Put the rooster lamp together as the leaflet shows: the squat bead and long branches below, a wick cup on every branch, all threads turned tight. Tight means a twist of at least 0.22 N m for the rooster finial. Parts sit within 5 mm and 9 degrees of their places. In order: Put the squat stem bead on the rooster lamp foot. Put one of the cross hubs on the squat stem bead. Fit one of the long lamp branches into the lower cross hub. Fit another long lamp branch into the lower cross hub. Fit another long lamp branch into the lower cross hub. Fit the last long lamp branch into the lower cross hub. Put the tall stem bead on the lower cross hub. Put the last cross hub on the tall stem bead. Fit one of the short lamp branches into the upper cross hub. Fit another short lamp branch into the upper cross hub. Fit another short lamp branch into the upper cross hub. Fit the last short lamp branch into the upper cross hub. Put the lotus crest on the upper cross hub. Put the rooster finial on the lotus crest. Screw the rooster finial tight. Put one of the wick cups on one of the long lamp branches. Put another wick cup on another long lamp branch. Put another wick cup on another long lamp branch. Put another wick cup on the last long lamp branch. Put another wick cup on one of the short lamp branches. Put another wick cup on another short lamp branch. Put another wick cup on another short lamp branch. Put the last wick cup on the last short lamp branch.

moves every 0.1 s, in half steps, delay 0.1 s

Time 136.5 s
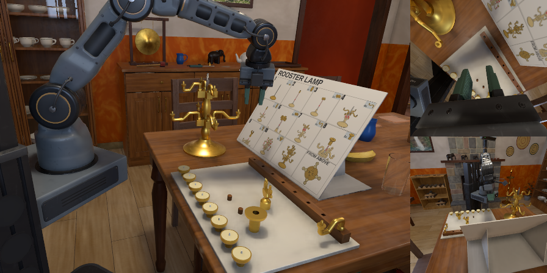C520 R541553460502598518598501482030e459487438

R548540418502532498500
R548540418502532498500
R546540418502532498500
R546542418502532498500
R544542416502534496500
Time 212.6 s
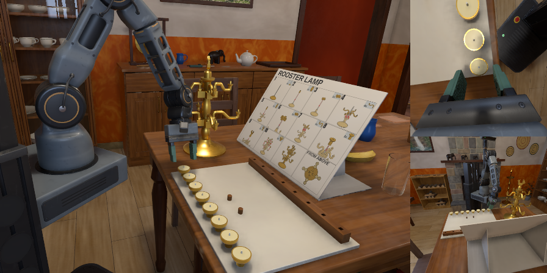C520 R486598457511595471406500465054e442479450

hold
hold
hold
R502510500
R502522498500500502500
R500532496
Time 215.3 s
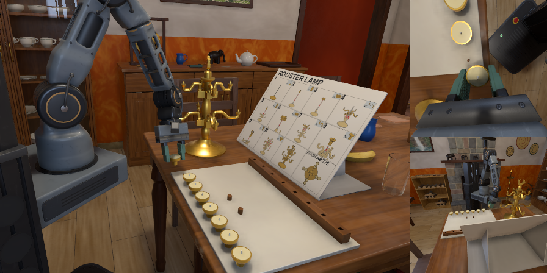C520 R477597459513595471409500458038e438477451

R429444551500482500500
R436442558500482500500
R451442568500482500500
R468442577500482500500
R488444585500482500500
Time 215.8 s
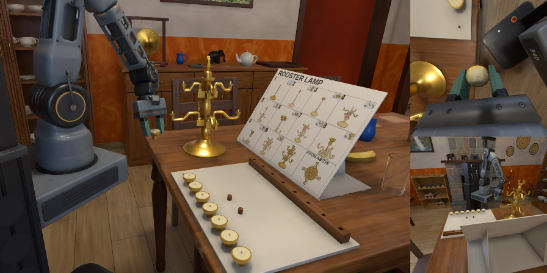C520 R460580477520595474419501441038e417470443

R505446591500484500500
R525450591500484500500
R538458586500484500500
R545468577502488500500
R544478563
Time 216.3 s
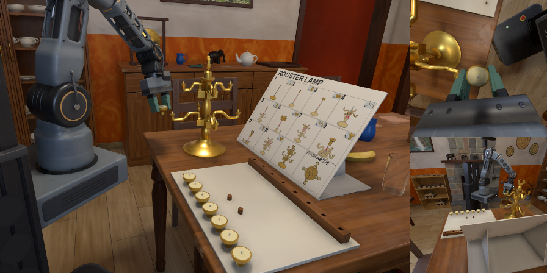C520 R466568499523595477428501431038e419472449

R534492541
R522500524
R511502511
hold
hold
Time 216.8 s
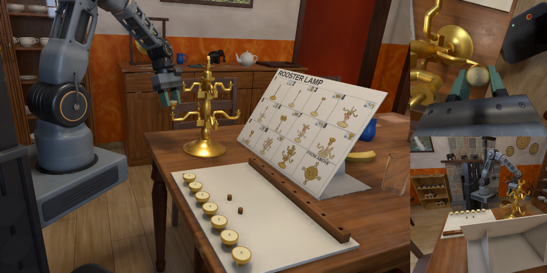C520 R473567507524595478428501430038e424475457

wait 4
R500502502
R500506502
R500508500
R498510500
R500510500
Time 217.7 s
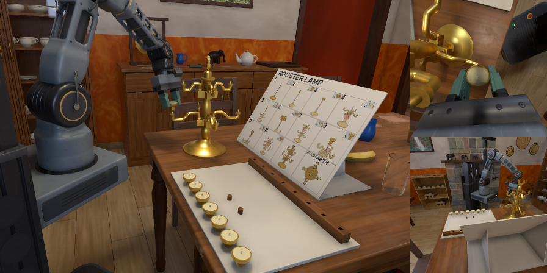C520 R472568507524595478429502430038e424475457

R500510500
R500510500
R500510500
R500510500
R500510498
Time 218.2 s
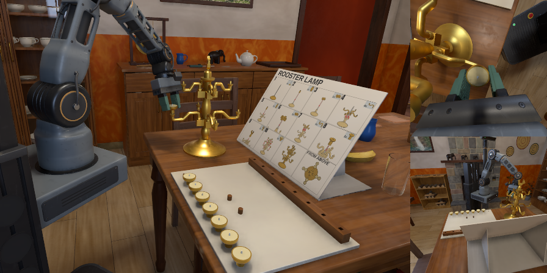C520 R472571507524595478428502430038e425475459

hold
hold
R500502500500500500514
hold
hold
hold
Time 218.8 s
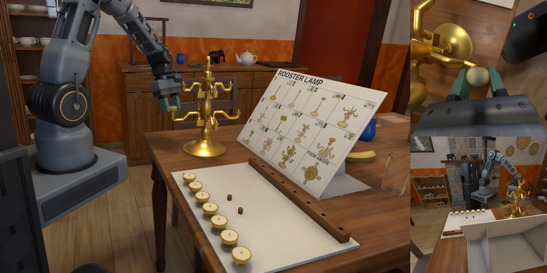C520 R472572507524595478429502430043e425476459

hold
hold
R500496502
R498486504
R494472503
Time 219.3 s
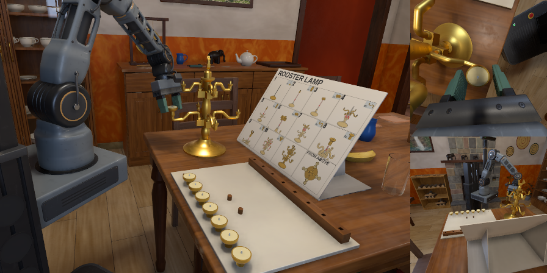C520 R472572507524595478428502430052e425476459

R488460497
R487454485
R495468451
R502488422502502500500
R513510409504504500500
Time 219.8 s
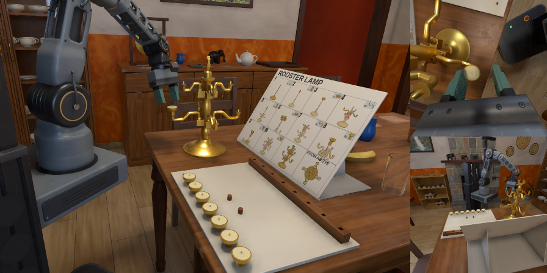C520 R470563500524595478428502430052e421472451

R521526406502506498500
R529536408498512496500
R533542411495520493500
R536548415491522493500
R538552419490522495500
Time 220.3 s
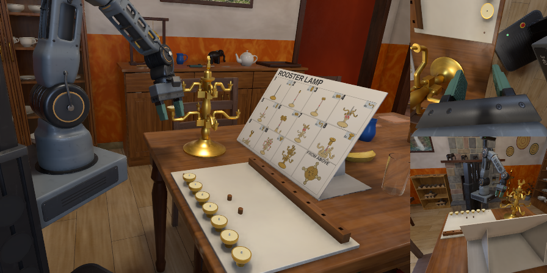C520 R477571475524594475421504439052e418470441

R538554421488520497500
R538558421486520497500
R537562425486520497500
R537564429486520497500
R532560439488518497500
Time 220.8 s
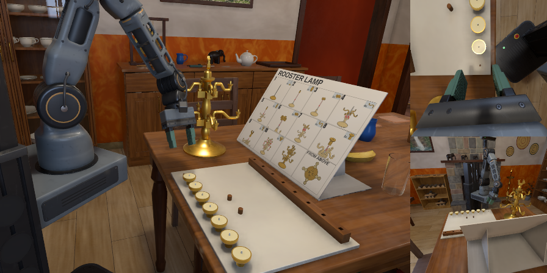C520 R487587454520590461411500455052e431474446

R523552450490514497500
R513538467492510497500
R508526483496506498500
R503514492498504500500
hold
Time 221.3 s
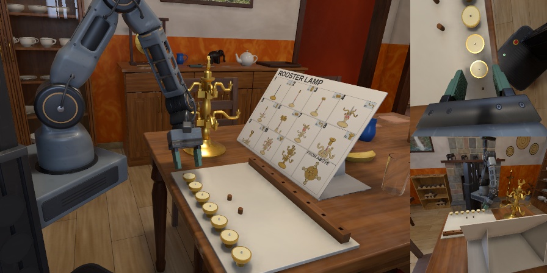C520 R491598444517587453406499465052e446481450

hold
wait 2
R502510500
R502522498
R502532496
R502536496
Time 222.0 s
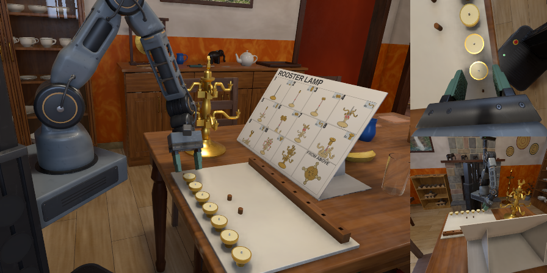C520 R491601443516586452406499465052e450483451

R502530496
R500518498
hold
R500502500
hold
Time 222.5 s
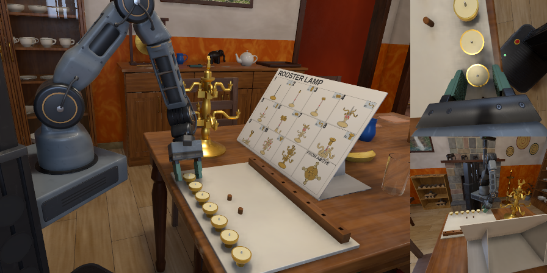C520 R491607443516586452406499465052e453486453

R500500500500498500460
R500500500500498498460
R500500500500500498460
hold
R500500500500500502460
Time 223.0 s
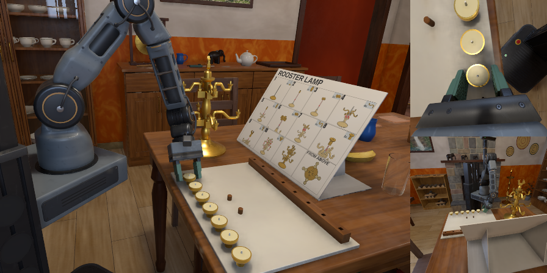C520 R491607443517586453406499465043e453486453

R500500500500500502460
hold
hold
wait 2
R498488502
R495472506
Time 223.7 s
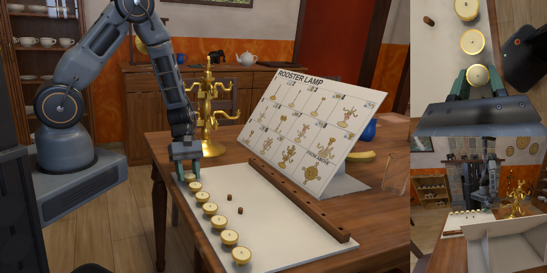C520 R491606443517586453406499465038e452485452

R482452518500500498500
R469438533
R461432547500498498500
R461432554500494500500
R462434559500482498500
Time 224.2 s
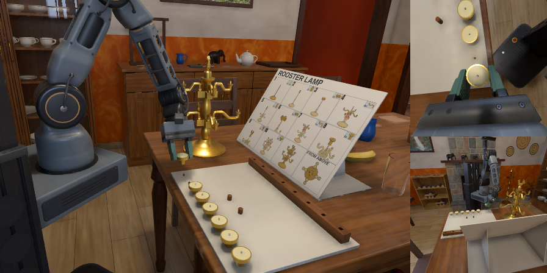C520 R484590453519586453407501463038e435476450

R464436563502472498500
R465436567502468498500
R469438571502466498500
R472444578502466498500
R478446582500466498500
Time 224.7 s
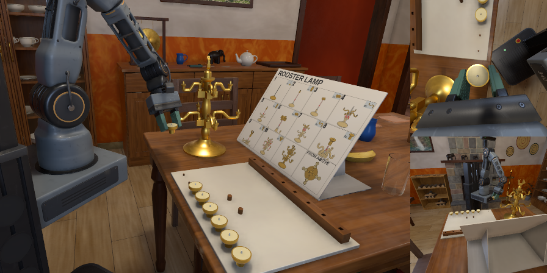C520 R475574469533586462421504439038e421471444

R484452587500466500500
R487456589502466500500
R495464594500466500500
R503470597498466502500
R513480600498466502500
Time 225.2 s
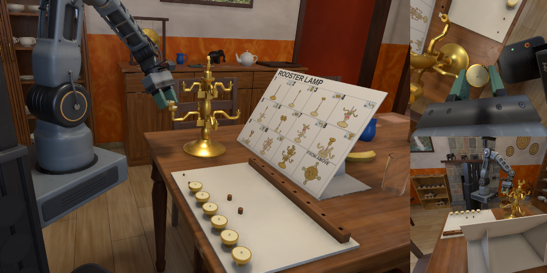C520 R472562496544586475447503416038e417471447

R523486599498468502500
R531494597498468502500
R537502596498466502500
R543508593496466500500
R550512589496468500500
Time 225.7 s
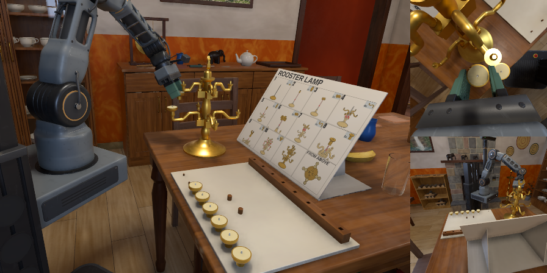C520 R481561523548586486475499403038e424477463

R554514586498468500500
R554516582498468500500
R549516571498476498500
R543518558500486498500
R530516539
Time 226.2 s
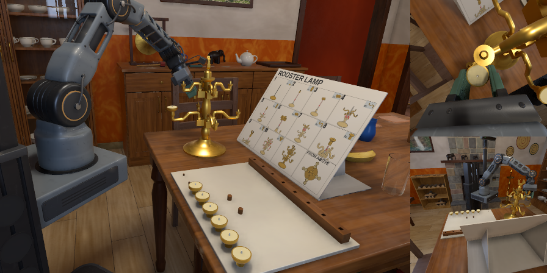C520 R493564542550586495497496400038e431485474

R518514520
R509508507
R504502502500500500500
hold
hold
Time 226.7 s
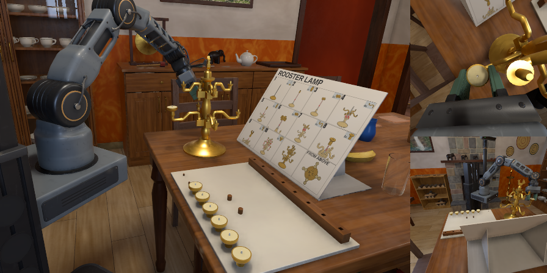C520 R496567546550586497499497400038e434490479

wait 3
R500504500
R498508500
R498508500
R500508500
R500510500
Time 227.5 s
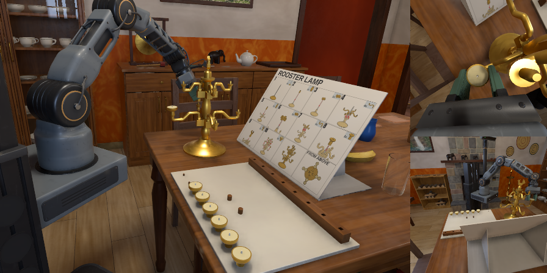C520 R496568546550586497499497400038e434491480

R500512498
R500510498
R500510500
R500510500
R500508500
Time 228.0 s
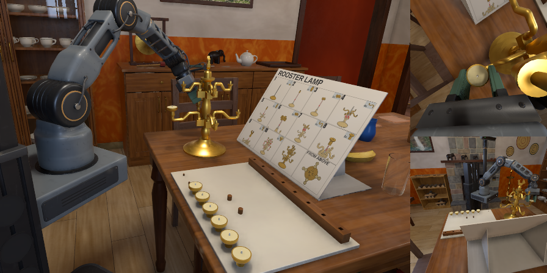C520 R496571546550586496499497400038e435492481

R500504500
hold
hold
R500502500500500500514
hold
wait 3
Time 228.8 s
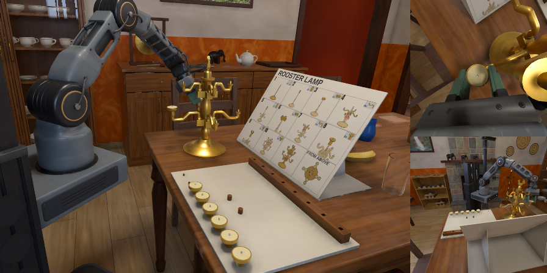C520 R496572546551586496499497400045e435492481

hold
hold
hold
R496492500
R490480501
R478470494500496500500
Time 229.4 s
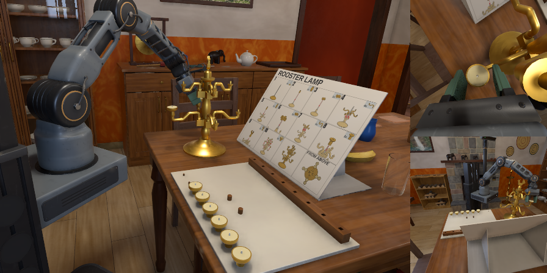C520 R495571546550586496499497400052e434491480

R466462483500486502500
R451458463500478504500
R443462444501472508500
R442472432501468510500
R445480424501468512500
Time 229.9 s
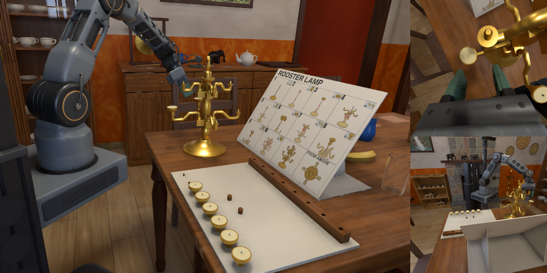C520 R485562538548588505514498401052e427480468

R450486419501468514500
R456492415498468516500
R464500412498468516500
R471508409498468516500
R479512406497468514500
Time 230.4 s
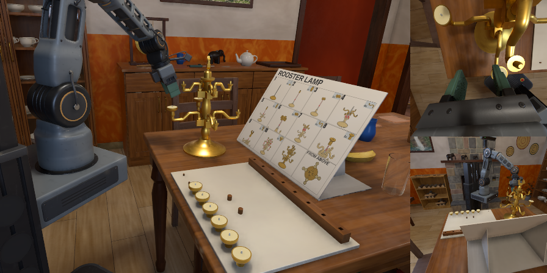C520 R472559516533593518544502410052e417470445

R487518406495468512500
R495522407495468512500
R503526408495468510500
R511530409495468506500
R517532411496468504500
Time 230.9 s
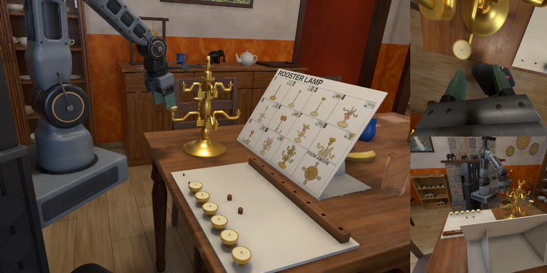C520 R468564491516596523569506427052e409469431

R523534412498468502500
R526536414498468500500
R530538417498468498500
R534540417498470496500
R538542417501470494500
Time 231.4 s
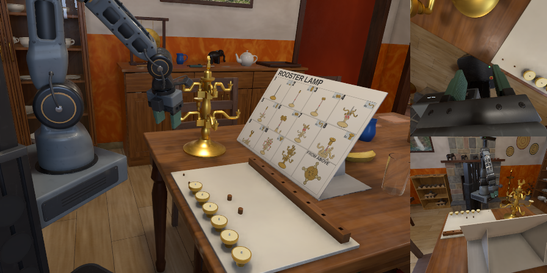C520 R474573467508596526587506452052e411469432

R540542419503468494500
R544544420503468494500
R546544420503468494500
R548546422502468496500
R547548424500466496500
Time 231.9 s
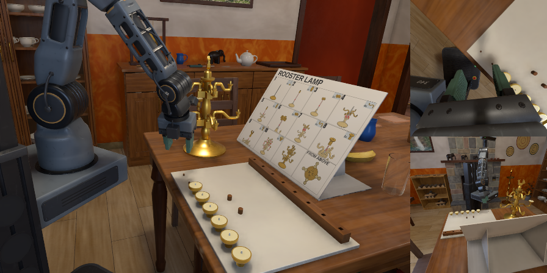C520 R486585444503595531599502483052e434473430

R545548432500470496500
R538544441498474498500
R530538457498480500500
R518530476498486500500
R509518489
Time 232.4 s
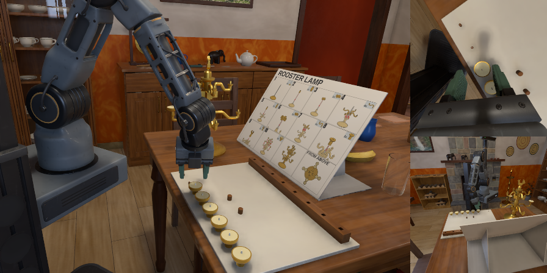C520 R496597429497595532600501508052e450481423

hold
R500502498
hold
hold
R500500500500498500500
hold
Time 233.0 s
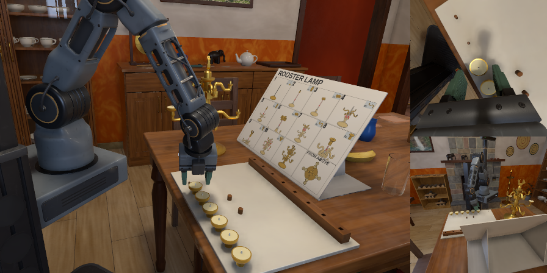C520 R497598428497595531600500509052e451482423

R500500500500500500500
hold
R500506500
R500516502
R502526504
R501534506
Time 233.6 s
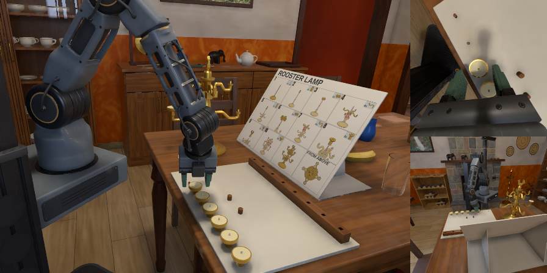C520 R497601428497595531600500510052e452483422

R499532506
R500522504
R500512500500500500460
R500506500500500500460
R500502500500500500460
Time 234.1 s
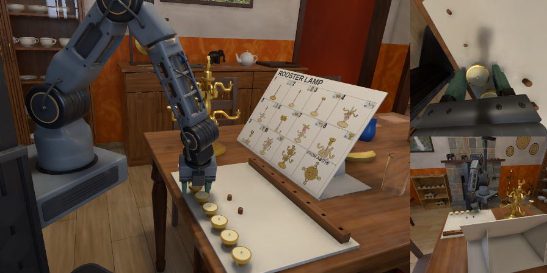C520 R497607429496595532600501510051e457486422

R500500500500500500460
R500500500500500500461
hold
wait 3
R500486502
R501468508500502500500
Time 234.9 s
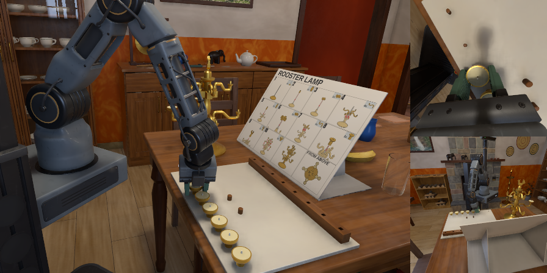C520 R497607429496595532600501510038e457486422

R507450529
R515438554500504500500
R521434572502506500500
R523436579504506500500
R522440581
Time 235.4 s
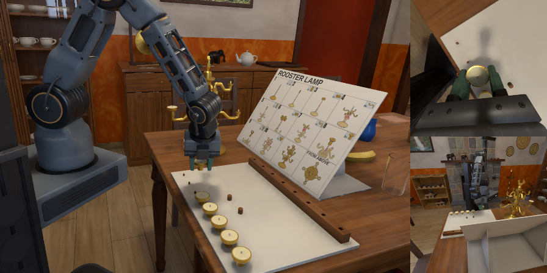C520 R501590444498595532600500505038e447479430

R522440583502504500500
R524440585502506500500
R524442585502506500500
R524446585502506500500
R524448585504506500500
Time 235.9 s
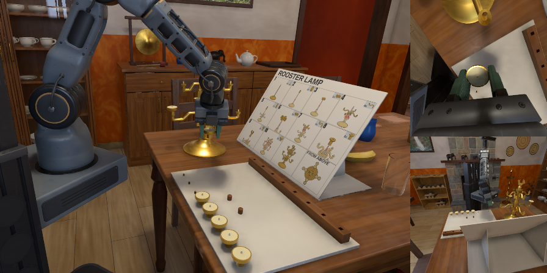C520 R507576464499595532600501501038e442476437

R523454579
R520466568
R514482548
R507496529
R503500512
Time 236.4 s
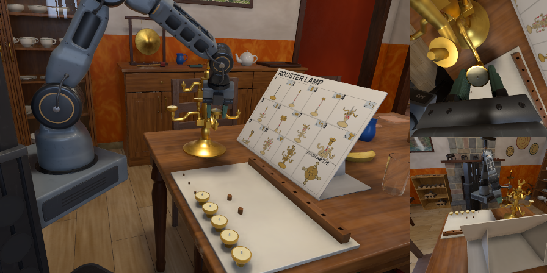C520 R512567482499594534600501499038e442477442

R502500504
hold
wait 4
R500504500
R500506498
R500508498
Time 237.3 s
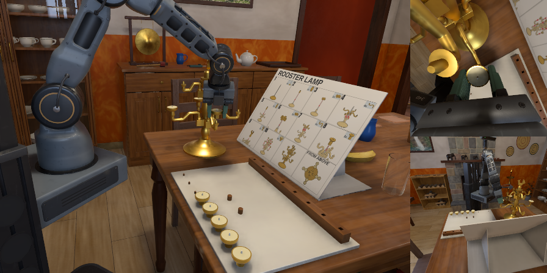C520 R512567483500594534600501499038e443478443

R500508500
R500510502
R500510500
R500510500
R500510500
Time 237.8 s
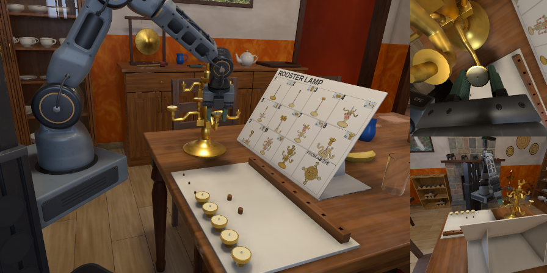C520 R512570483500594534600501499038e444478443

R500510500
R500508500
R500506500
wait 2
R500502500500500500514
hold
